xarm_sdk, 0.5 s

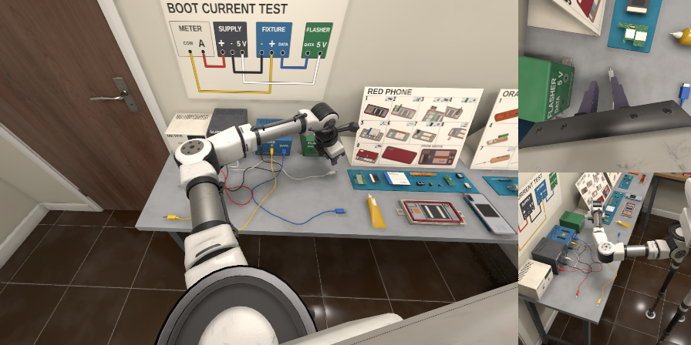R 682 -402 78, 6 -42 -90, -99 -12 -1, 24. Camera 246 -18 595, 64 -15 -76, -24 -97 0
arm.set_servo_cartesian([682.2, -402.0, 78.0, -179.5, -25.4, -83.5])
arm.set_gripper_position(184)

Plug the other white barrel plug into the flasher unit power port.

arm.set_servo_cartesian([671.9, -416.2, 70.9, -179.5, -25.4, -87.8])
